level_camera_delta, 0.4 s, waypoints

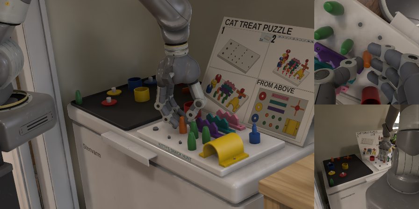R 19 523 1308, 0 100 0, -92 0 40, 11, tips 0 -17 175, 30 10 176, 0 17 178, -30 13 177. Base. Camera 591, -3 35 94, 100 9 0

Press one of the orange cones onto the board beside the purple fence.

R503509499500500500489t500512496i500496499m500487496r500496499 B500500500
